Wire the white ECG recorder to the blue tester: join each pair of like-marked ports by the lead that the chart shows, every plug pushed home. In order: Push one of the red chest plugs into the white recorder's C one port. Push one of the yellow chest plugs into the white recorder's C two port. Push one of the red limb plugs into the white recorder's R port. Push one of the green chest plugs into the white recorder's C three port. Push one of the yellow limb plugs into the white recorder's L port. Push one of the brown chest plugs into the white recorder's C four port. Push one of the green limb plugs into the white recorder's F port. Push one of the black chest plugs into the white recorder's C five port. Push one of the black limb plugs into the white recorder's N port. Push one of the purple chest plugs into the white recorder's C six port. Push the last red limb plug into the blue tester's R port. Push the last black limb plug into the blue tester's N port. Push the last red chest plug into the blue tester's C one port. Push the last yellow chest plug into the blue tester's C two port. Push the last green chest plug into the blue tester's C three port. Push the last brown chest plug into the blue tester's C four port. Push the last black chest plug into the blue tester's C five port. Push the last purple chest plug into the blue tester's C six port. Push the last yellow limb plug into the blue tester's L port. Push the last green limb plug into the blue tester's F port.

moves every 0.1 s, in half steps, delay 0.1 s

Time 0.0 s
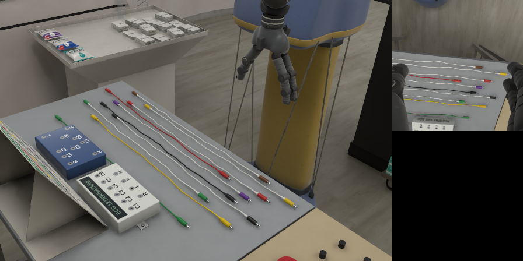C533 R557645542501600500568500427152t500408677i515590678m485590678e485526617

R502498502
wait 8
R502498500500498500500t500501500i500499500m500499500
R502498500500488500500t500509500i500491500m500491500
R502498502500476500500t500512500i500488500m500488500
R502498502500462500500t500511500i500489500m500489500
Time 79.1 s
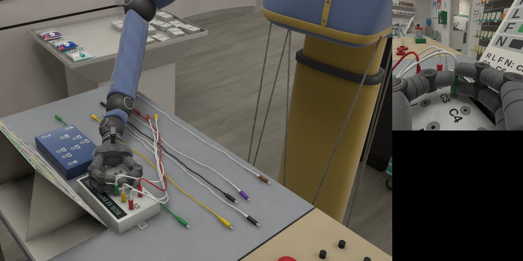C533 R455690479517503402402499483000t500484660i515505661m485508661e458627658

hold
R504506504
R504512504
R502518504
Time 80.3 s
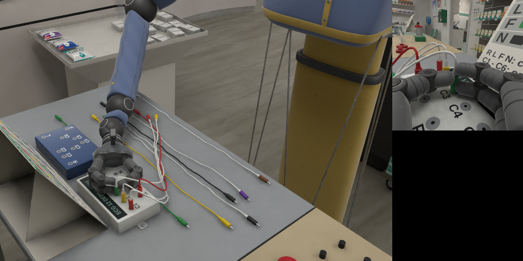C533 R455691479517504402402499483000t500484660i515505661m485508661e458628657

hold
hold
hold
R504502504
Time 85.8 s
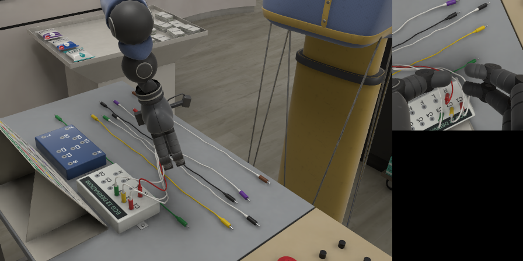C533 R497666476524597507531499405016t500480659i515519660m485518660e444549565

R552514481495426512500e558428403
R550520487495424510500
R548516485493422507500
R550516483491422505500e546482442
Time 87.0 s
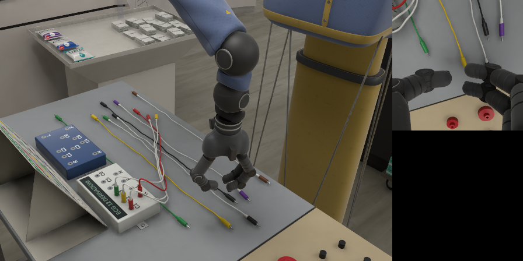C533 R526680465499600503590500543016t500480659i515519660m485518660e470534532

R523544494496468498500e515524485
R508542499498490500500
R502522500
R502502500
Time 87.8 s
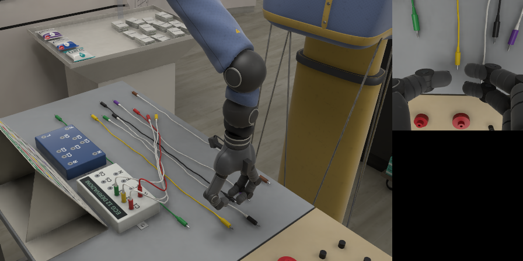C533 R530688464499600500579501561016t500480659i515519660m485518660e472538529

R488558515500496500500
R486578519500494500500e486576517
R486578517e486588521
R495566514500498500500e495570514
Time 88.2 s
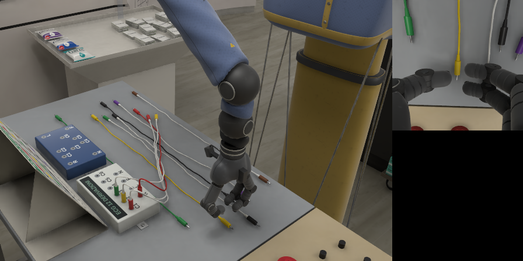C533 R528701467500600500577500564016t500480659i515519660m485518660e470551532

R501544506
R504518500
hold
R502502500
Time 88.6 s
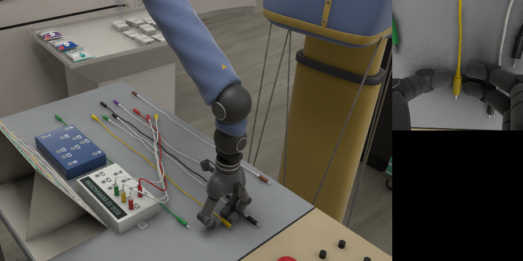C533 R527709468500600500577500564016t500480658i515519660m485518659e471556532

Rm500501501
R502502500t500504501i500496501m500497501
Rt500505500m500496500
Ri500495500
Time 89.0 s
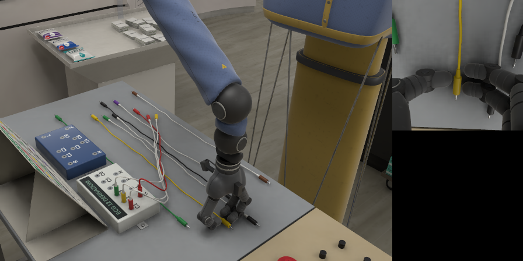C533 R527709468500600500577500564010t500483659i515516660m485516660e471556532

Rt500504500i500495500m500495500
Ri500495500
Rt500498501m500501501
Rt500502498i500498499m500498499
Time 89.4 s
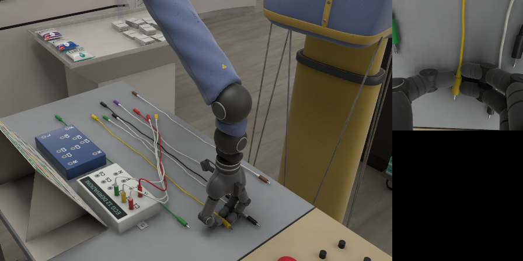C533 R527709468500600500577500564005t500485659i515512660m485513660e471556532

Rt500509494i500492496m500492496
Rt500516490i500488493m500487493
Rt500517490i500487493m500486493
R502498500t500515492i500488494m500488494
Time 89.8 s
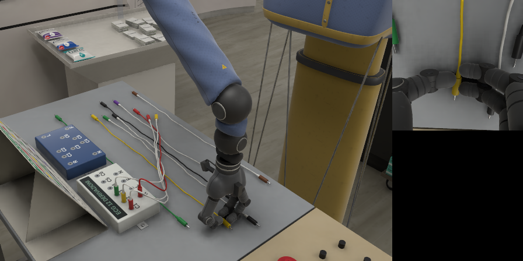C533 R527709468500600500577500564002t500487657i515511659m485512659e471556532

R502480500t500512493i500490495m500489495
R502460502500504500500t500510495i500491496m500491496
R497440510500524500500t500508496i500492497m500492497
R490430517500546500500
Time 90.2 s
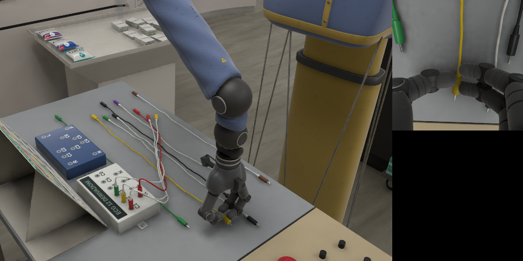C533 R526702468500600500581500558001t500487658i515510659m485512659e468552534

R482428522500566500500e462480534
R480434524502576500500e462486538
R476442518506580501500t500510494i500493496m500492496e471496531
R471454511508582501500e477504526
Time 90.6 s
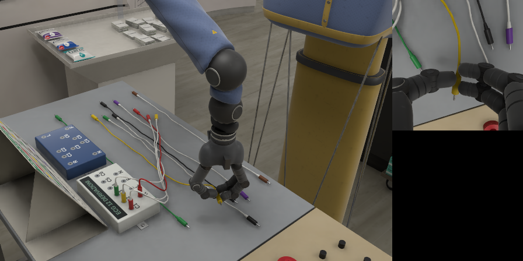C533 R521688473500600501600500509001t500487658i515510660m485512660e460549543

R467464507512582499500t500511494i500492496m500491496e482508522
R465470505514580497500e482512524
R463474504513580495500t500512493i500491495m500490495e479514526
R461474504513580493500e477500528
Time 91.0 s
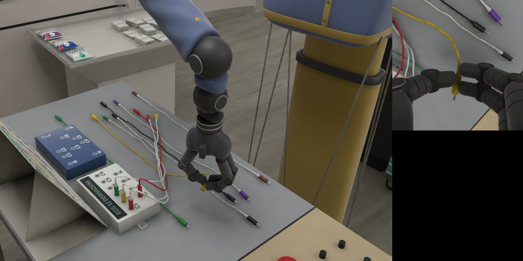C533 R513682474505600508587500451001t500487659i515510660m485512660e455550548

R461472504511580491500t500513492i500490494m500489494e475488530
R462472502509580489500e468500543
R461474504507580489500e460520560
R461476506507580487500t500514491i500488493m500488494e457532572
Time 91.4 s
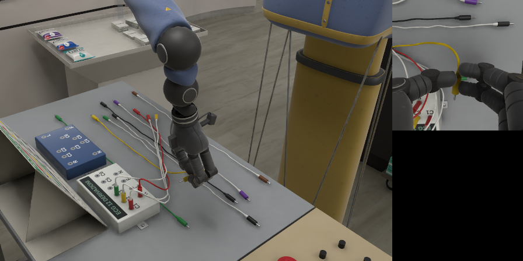C533 R505676475518598509545500411001t500487659i515510660m485512660e448550558

R461478508506576484500e456536580
R461480508502572482500t500515490m500487493e455546592
R461482510498570478500e455562606
R457484512497572474500t500516490i500487493m500486493e456564624
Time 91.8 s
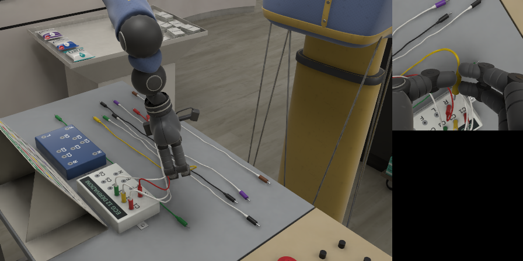C533 R496672476532595497492500400001t500487659i515510660m485512660e438559578

R452486515491574471500e456560644
R452488517485574468500t500517489i500486492m500485492
R450490519479572466500
R452496519475568467500t500518488i500485491m500484491
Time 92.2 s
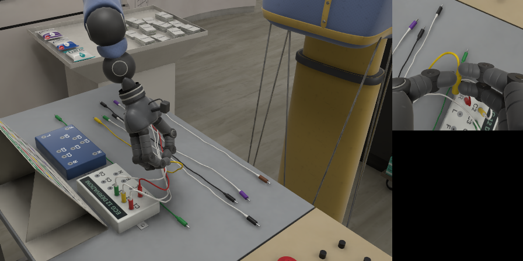C533 R486669479544584469442500419001t500487659i515510661m485512660e431572610

R454498520469564471500e501568677
R456498518466562475500
R458496518464560478500
R462498516463560484500
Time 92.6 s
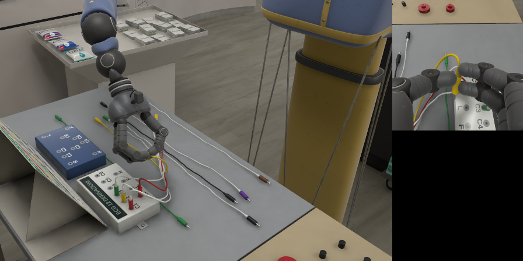C533 R475669482535566434412500453001t500488659i515510661m485512660e433585644

R464500517461558488500
R471506513461552490500e541562596
R477514512460548494500e545568573
R481520508458544498500e551580551
